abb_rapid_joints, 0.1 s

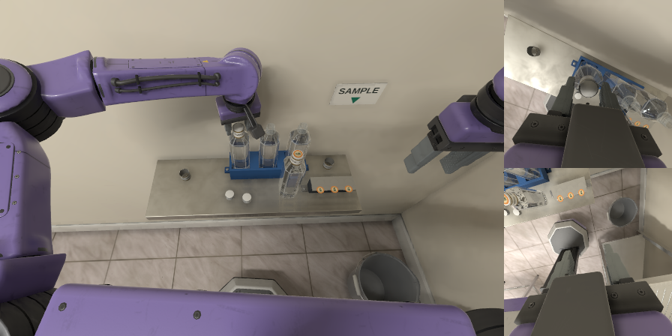R joints 139 81 71 131 -17 -134 99, 349 -296 370, 4 0 -100, 3 -100 0, 54. L joints 106 25 74 96 -63 -95 120, 537 63 232, 24 9 -97, 34 -94 0, 44. Torso joints 784. Base. Head 3 59. Camera 119 3 705, 52 3 -85, 5 -100 0
T_ROB_R: MoveAbsJ [139.0,81.2,70.7,130.6,-16.9,-134.2,99.3], vmax, fine, tool0;
T_ROB_R: g_MoveTo 53.8;
T_ROB_L: MoveAbsJ [105.7,24.7,74.2,96.0,-63.0,-95.2,119.5], vmax, fine, tool0;
T_ROB_L: g_MoveTo 44.5;
Set_torso [784.3];
Set_base [0.0,0.0,0.0];
Set_head [2.9,58.5];

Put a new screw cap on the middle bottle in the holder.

T_ROB_R: MoveAbsJ [131.5,72.8,71.5,134.7,-32.6,-115.0,94.6], vmax, fine, tool0;
T_ROB_R: g_MoveTo 43.8;
T_ROB_L: MoveAbsJ [109.5,32.1,75.9,102.2,-58.8,-98.7,116.6], vmax, fine, tool0;
Set_head [2.8,58.5];
